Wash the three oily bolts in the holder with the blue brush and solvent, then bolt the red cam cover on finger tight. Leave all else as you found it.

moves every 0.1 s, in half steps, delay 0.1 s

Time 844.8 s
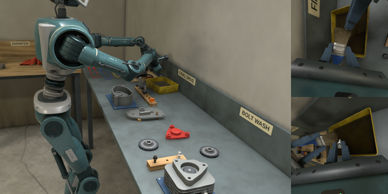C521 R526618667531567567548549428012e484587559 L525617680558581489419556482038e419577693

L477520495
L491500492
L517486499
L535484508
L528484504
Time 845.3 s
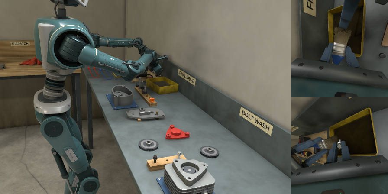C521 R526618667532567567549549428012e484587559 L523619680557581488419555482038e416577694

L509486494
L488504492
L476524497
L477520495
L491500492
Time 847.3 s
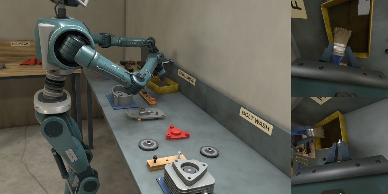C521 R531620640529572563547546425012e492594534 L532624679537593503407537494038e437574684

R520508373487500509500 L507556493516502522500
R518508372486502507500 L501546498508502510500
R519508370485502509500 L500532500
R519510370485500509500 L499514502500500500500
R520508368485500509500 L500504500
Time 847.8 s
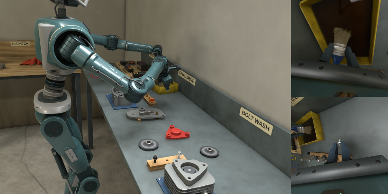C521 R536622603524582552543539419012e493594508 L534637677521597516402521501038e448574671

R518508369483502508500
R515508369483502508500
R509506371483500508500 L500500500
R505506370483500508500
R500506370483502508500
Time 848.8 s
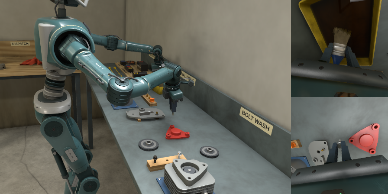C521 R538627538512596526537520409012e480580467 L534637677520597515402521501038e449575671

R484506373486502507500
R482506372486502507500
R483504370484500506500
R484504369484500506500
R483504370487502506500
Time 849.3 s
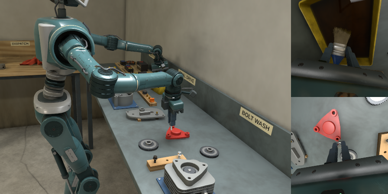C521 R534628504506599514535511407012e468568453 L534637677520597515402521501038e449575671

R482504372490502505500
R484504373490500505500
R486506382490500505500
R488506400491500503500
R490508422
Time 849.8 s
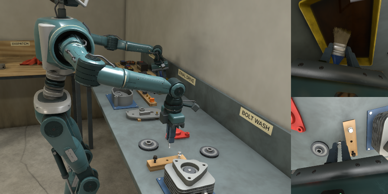C521 R529630468500600503534502406012e459556447 L534637677520597515402521501038e449575671

R493512455497500501500
R497514479497502501500
R499510494
hold
hold
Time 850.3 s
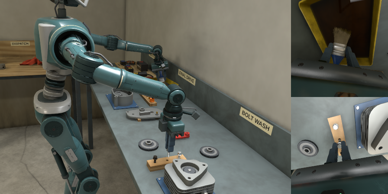C521 R528633459499600500534501406012e457554446 L534637677520597515402521500038e449575671

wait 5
R499502502
R499506502501500503500
R497510501500500504500
R498512499500500504500
R498512499500500504500
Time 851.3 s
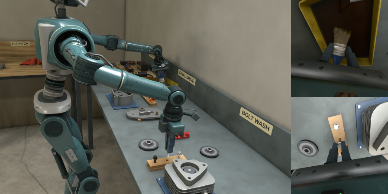C521 R528634459498600500534501406012e458555446 L534637677520597515402521501038e449575671

R497512501
R497512501501500503500
R498512499501500503500
R500512500
R500512500
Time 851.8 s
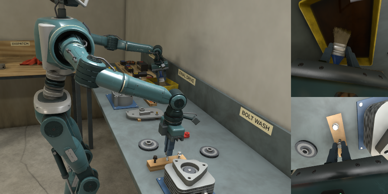C521 R527637459495600500534502406012e459558447 L534637677520597515402521501038e449575671

R500512500
hold
hold
hold
R500500500500500500516
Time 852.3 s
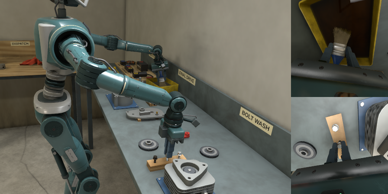C521 R527639459495600501534502406012e460559447 L534637677520597515402521500038e449575671

hold
hold
hold
R500498500
R498484499
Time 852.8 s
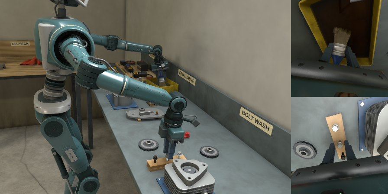C521 R527639459495600500534502406028e460559447 L534637677520597515402521500038e449575671

R497470498
R484464495499500497500
R470468491499500494500
R454474482499500494500
R449484479499500494500
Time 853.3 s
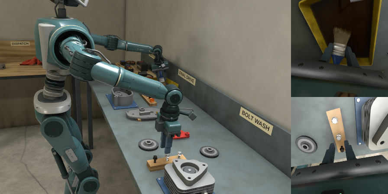C521 R524633458497600500534501406028e456552445 L534637677520597515402521500038e449575671

R460496484500500496500
R476508489
R491510496
R497504498500500500500
R500500500
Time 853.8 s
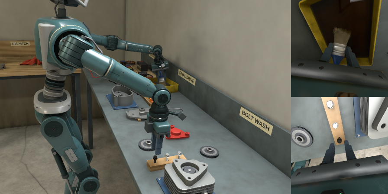C521 R515632455499600500534500406028e450541444 L534637677520597515402521501038e449575671

hold
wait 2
R500514500500496500500
R500528500500492500500
R500534500
R501530498
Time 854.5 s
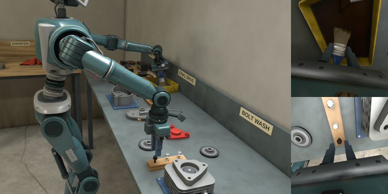C521 R515635455500600500536500407028e450542444 L534637677520597515402521500038e449575671

R501518498
hold
hold
hold
R500500500499500497487
hold
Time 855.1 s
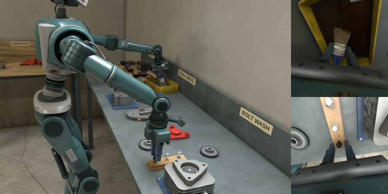C521 R515639455500600500537500407028e452545445 L534637677520597515402521500038e449575671

R500500500500500500500
hold
hold
R500502500
R500504500
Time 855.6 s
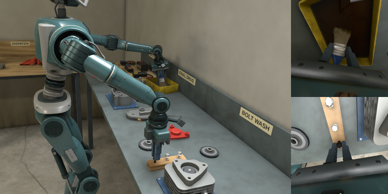C521 R515639455500600500537500407015e451544445 L534637677520597515402521500038e449575671

hold
hold
hold
R500502500
hold
hold
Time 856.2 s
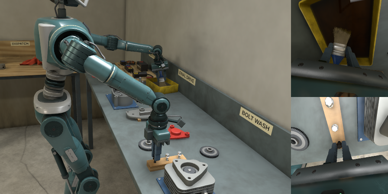C521 R515640455500600500537500407015e452545445 L534637677520597515402521501038e449575671

hold
R500502500500500500485
hold
hold
hold
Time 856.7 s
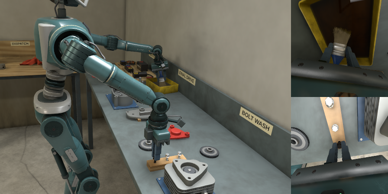C521 R515640455500600500537500407012e452545445 L534637677520597515402521500038e449575671

R500496500 L500498500
R500486500 L500496500
R499472509 L500492500
R497462527503498499500e483488496 L500488500
R494460558506498499500 L500486500
R492468590507500497500 L500486500
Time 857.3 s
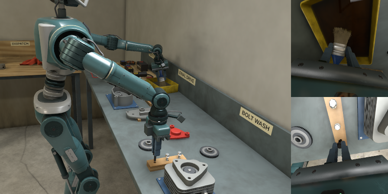C521 R515635457501600500537500407012e450542444 L534635677520597515402520501038e449574671

R489476614507500497500 L499484502
R488478626509500497500 L499484502499500497500
R487480627512500496500 L499484502496500495500
R486480629515500495500 L496486502495498492500
R486480629515498495500 L493486503495498492500
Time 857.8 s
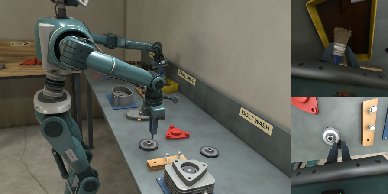C521 R513628482504600506538504407012e451544444 L534632677522596515402522501038e447573673

R487478627513498494500 L492486505495498492500
R488478630513500494500 L492486505494500491500
R488480630515500495500 L491488503492500490500
R486480629516500494500 L490488505492498490500
R489480628516500494500e560574543 L491486506492498490500
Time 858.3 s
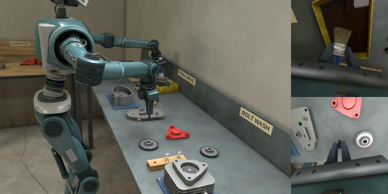C521 R509621519509598520539515409012e460558447 L532628678529595510405530498038e441573680

R491480629516498494500 L490486505491498487500
R493482629516498494500 L488486507490498486500
R497486631517500492500 L488486507490498486500
R502490630517500492500 L488486507490498486500
R507492630517500492500 L487488506490498486500
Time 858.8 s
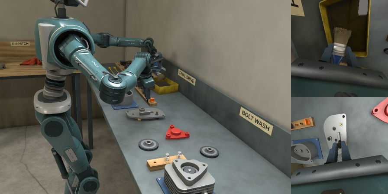C521 R507616553516593533541525412012e477578463 L529624680540592503408540493038e433574686

R509496630517498492500 L488488507490500489500
R512498629517498492500 L488488507490500489500
R517502630517500492500 L488488507492498490500
R522504628517500492500 L487488506492498490500
R523506627514500493500 L490490505494500491500
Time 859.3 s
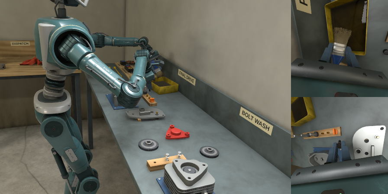C521 R510615587521586547543535417012e489592490 L526621681549587495413548488038e424575691

R525506628514500493500 L490490505493500493500
R525508628514500493500 L492490505493500493500
R525506628514500493500e504504598 L491492506494500494500
R524508625514500493500e499498597 L491492503496500495500
R526506626514500493500 L492492502498500496500
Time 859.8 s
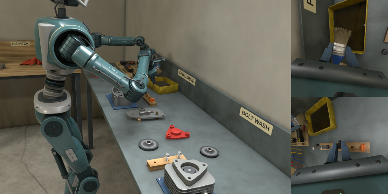C521 R516616617526579556545542421012e493596517 L524618683555583491417553485038e419576694

R526508626513500494500 L494494501498500496500
R527508624512500493500 L494498501
R526508619510500495500 L496498500498500499500
R522506602509500497500 L499500497
R519506581507500497500 L502500494498500499500
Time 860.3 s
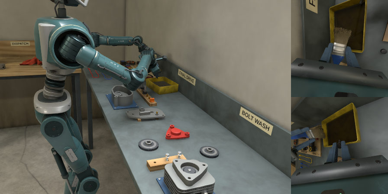C521 R522617654529570565548548427012e489592545 L522617683557581489418555483038e416576695

R515504555505500496500 L503502495
R512502534 L503502495
R507502514 L502502497
hold
R503500499
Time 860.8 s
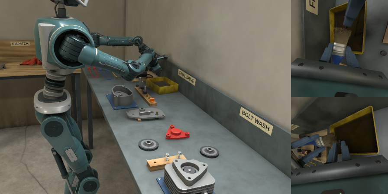C521 R525618668531567567550549428012e485587559 L522617682557581488418555483038e416576695

hold
hold
R500500500
L501502498
L502506494500498500500
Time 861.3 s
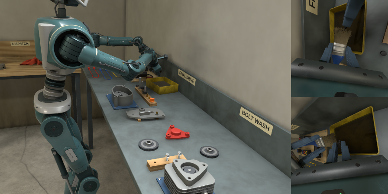C521 R525618668531567567550549428012e485586559 L522617682557581488418555483038e416576695

L502510489
L501508491
hold
hold
hold
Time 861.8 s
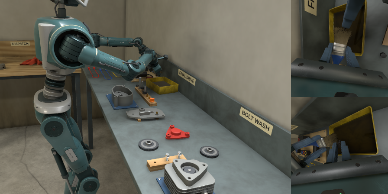C521 R525619667531568567549549428012e485586559 L523619681558581489419556482038e416577694

L506492494
L509488494
L498504496
L481526500
L476522497
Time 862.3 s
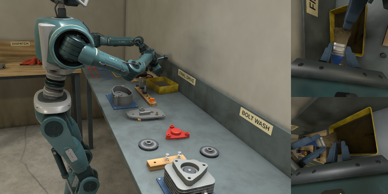C521 R525618667531568567549549428012e485586559 L523618680557581489419555482038e417576694

L489500491
L516486498
L535484508
L527484506
L506488494
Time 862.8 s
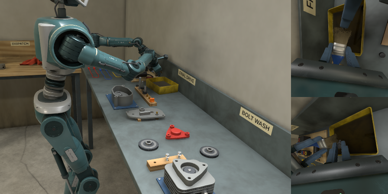C521 R525618667531567567549549428012e485586559 L522619680557581489418555482038e417577694

L487506491
L474526495
L477522495
L489500491
L516486498
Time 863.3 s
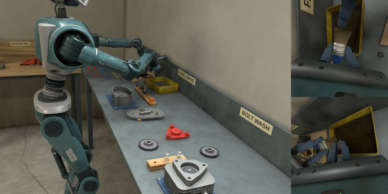C521 R525618668531568567549549428012e485586559 L521621680558581489419555482038e414577695

L535484508
L530484505
L508486495
L485504493499500497500
L473524497
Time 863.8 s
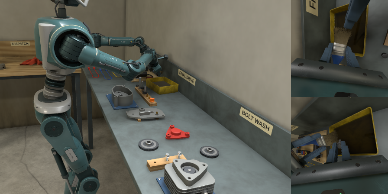C521 R526618668531568567549549428012e485586559 L524618681557581489418555482038e418576694

L477522495
L491500492
L517486499
L535484508
R498500503502500501500 L530484505
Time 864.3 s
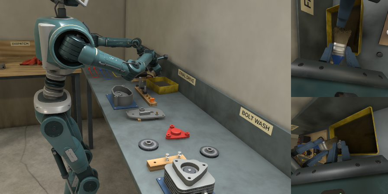C521 R525618668531567567550549428012e485586559 L521620680558581489419555482038e415577695

L509488494
L487504491
L474524495
L477520495
R499498502 L491500492
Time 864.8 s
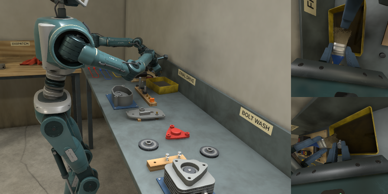C521 R525618668531568567549549428012e485586559 L521620680558581489419556482038e415577695

L517486499
L535484508
L528484504
L509486494
L487504491
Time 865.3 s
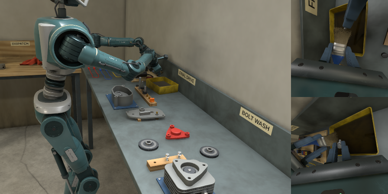C521 R526618668531567567549549428012e485586559 L524619681557581489418555482038e418577694

L476524497
L477520495
L491500492
L516486498
L535484508
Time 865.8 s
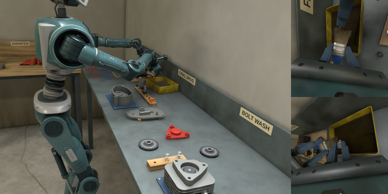C521 R525618668531568567549549428012e485586559 L520620680558581489419556482038e414577695

L530482505
L509486494
L487504491
L473524497
L477520495
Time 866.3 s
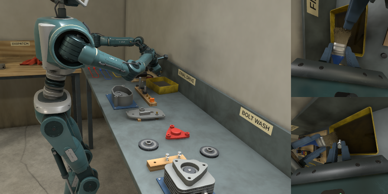C521 R525618667531568567549549428012e485586559 L523618680558581489419556482038e417577694

L491500492
L518486497
L537484509
L531490511
L514496504
